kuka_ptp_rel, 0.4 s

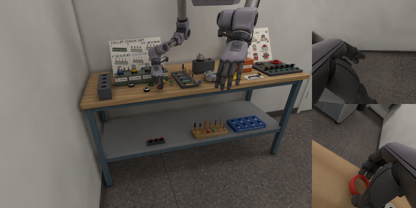R joints -24 5 110 31 -58 -48, 301 -219 855, 0 0 -100, 75 66 0, 39, tips 15 16 124, 23 70 126, 5 70 125, -11 40 61, -27 37 55. L joints 20 -3 102 -3 -85 -1, 569 255 1086, 0 0 -100, -100 0 0, 96, tips 15 12 123, 26 -105 124, 5 -106 125, -16 -106 122, -40 -102 103. Torso joints 635. Base. Camera 1230 416 1357, -70 -51 -49, -57 82 -5

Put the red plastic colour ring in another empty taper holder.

R: PTP_REL {A1 -6.29, A2 -5.34, A3 14.40, A4 -17.42, A5 -0.97, A6 24.24}
R: GRIP(23.9)
R: SET_thumb({thumb_x 0.2, thumb_y 1.4, thumb_z -0.6})
R: SET_ring({ring_x -0.1, ring_y 1.0, ring_z -3.7})
R: SET_little({little_x -0.1, little_y 1.1, little_z -2.4})
L: PTP_REL {A1 0.06, A2 -0.05, A3 -0.06, A4 -0.04, A5 0.02, A6 0.00}
